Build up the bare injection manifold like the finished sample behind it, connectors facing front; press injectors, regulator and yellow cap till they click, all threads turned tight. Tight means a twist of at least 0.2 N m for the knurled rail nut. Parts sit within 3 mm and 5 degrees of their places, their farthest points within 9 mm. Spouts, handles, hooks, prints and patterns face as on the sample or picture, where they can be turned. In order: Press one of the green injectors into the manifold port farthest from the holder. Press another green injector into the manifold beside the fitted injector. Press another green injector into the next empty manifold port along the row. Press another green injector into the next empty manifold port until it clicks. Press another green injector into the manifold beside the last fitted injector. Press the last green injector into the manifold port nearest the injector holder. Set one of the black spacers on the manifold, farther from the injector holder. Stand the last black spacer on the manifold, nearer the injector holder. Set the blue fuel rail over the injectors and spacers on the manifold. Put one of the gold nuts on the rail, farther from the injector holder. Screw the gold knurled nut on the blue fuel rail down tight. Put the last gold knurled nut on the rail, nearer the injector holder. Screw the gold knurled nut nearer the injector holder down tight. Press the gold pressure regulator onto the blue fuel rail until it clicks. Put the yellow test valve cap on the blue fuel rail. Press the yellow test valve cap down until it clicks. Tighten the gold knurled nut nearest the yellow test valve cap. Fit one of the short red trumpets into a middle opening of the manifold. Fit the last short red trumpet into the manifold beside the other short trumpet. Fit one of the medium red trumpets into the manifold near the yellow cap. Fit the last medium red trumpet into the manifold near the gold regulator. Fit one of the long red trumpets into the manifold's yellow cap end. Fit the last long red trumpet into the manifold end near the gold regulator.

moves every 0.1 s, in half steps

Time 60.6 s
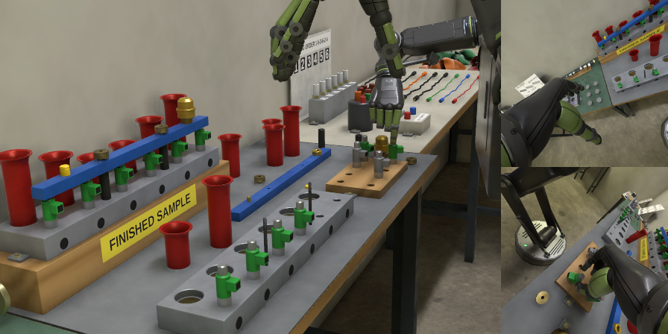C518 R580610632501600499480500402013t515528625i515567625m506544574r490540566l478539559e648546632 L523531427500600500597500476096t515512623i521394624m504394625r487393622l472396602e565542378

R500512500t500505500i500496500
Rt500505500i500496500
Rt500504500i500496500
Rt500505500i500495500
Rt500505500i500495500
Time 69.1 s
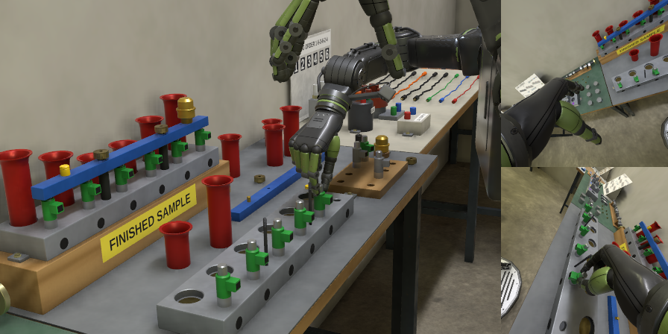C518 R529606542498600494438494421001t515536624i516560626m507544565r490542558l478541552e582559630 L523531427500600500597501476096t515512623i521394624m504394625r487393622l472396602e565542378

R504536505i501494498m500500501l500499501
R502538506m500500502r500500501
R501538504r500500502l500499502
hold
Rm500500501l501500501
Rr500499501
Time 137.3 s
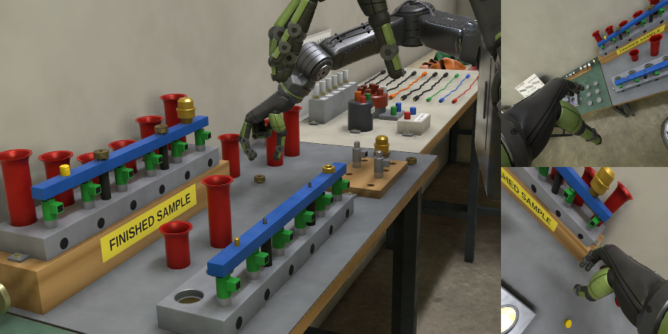C518 R503606599500600499403500524038t515520625i524573625m506573625r490540566l479539559e590544634 L523531427500600500597500476096t515512623i521394624m504394625r487393622l472396602e565541378

R489528618500492500500e539506512
R490530605
R492536585501496502500
R497534553
R499530526
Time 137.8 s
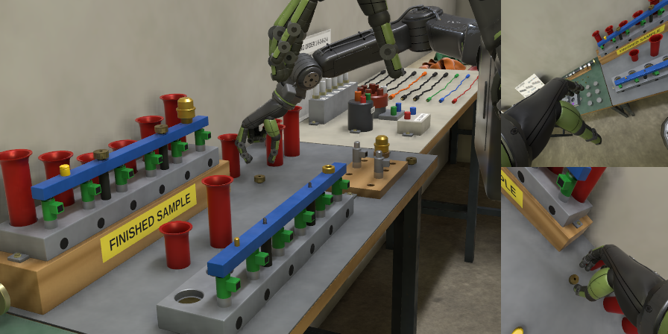C518 R501616621500600499402500520038t515520625i524573625m506573625r490540566l479539559e597547636 L523531428500600500597500476096t515512623i521394624m504394625r487393622l472396602e565541378

R501518508
R502508499
hold
R502498499
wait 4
R501498497
hold
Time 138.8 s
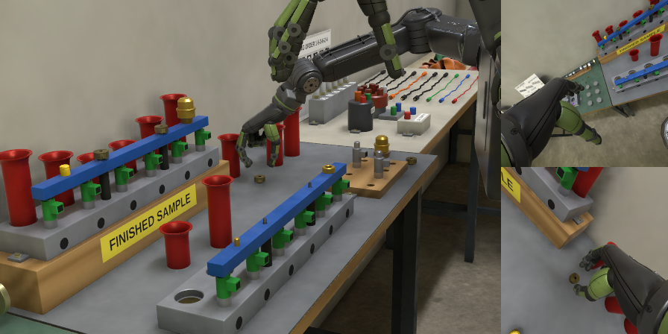C518 R500618621500600499402500520038t515520625i524573625m506573625r490540566l479539559e596548636 L523531427500600500597500476096t515512623i521394624m504394625r487393622l472396602e565541378

hold
hold
R500504500
R499512498
R501530497
R501542497501502497500t500506500i500495500m500495500
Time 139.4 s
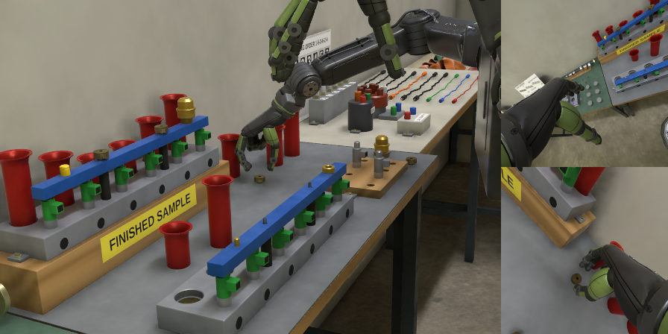C518 R500621621500600499402500520038t515520625i524573625m506573625r490540566l479539559e595549635 L523531427500600500597500476096t515512623i521394624m504394625r487393622l472396602e565541378

R502536499
R502518499500500500500t500506500i500495500m500495500
Rt500505500i500495500m500495500
R503500501t500505500i500495500m500495500
Rt500505500i500495500m500495500
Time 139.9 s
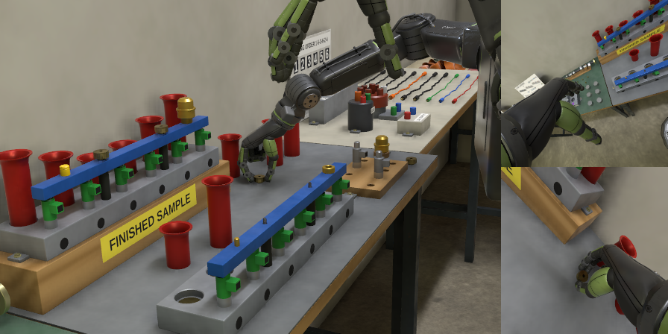C518 R500627621501600499402501521022t515528625i524565625m506566626r490540566l479539559e593551635 L523531427500600500597500476096t515512623i521394624m504394625r487393622l472396602e565541378

Rt500500499i500495500m500500499
R502498499i500495500m500501499
Rt500507498i499499499m500497499
Rt500511498i499499499m500495499r500500498l500500498
R502492499t500508499i499500500m500496500r500500497
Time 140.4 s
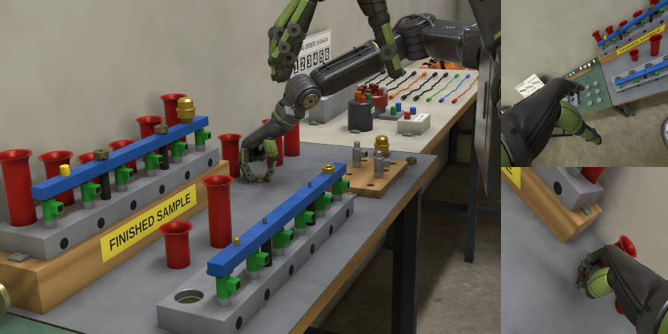C518 R500627621501600499402501521019t515530624i524562625m506565625r490540565l479539559e593551635 L523531427500600500597500476096t515512623i521394624m504394625r487393622l472396602e565541378

R501484497t500507499i499498500m500495499r500500497l500500497
R500470485500498500500t500508498i499496499m500494498r500500497
R502456463500494500500r500500497l501501498
R503450430500482500500r500500497l501501498e495478498
R502452402500468500500t500509498i500497499m500494498r500500497l500501498e488478496
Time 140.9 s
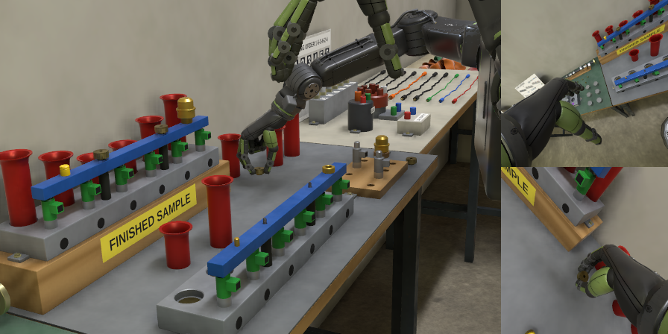C518 R500619613501600500401501515018t515530624i523561625m506565626r490540560l479540555e594548635 L523531428500600500597500476096t515512623i521394624m504394625r487393622l472396602e566541378

R504458389500452500500e480480493
R505468388500442500500r500501498l500500498e477488492
R505472397500438500500t500510497m499493497r500501498l500501498e475488491
R503474404500434500500t500509498e466488485
R501472409498430501500t501510497r500501499l500501499
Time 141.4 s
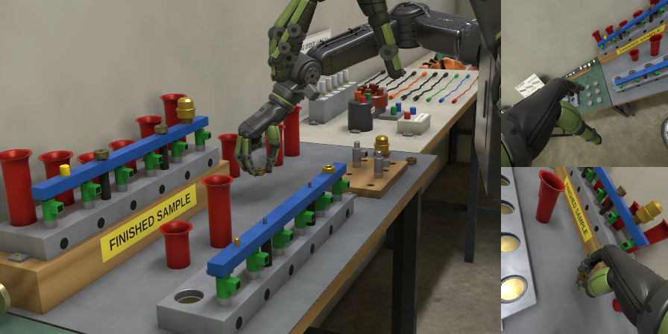C518 R501610585501600501407501463018t515530625i524561625m506565625r490541557l478542552e587544632 L522531427500600500597500476096t515512623i521394624m504394625r487393622l472396602e565541378

R502476413498430501500t501511497i499497499
R503476415498430501500t500512496m500492497r500501499
R504480417500428500500t500512497i499496499r499501499
R503478419500428500500
R503478421500428500500e439508460
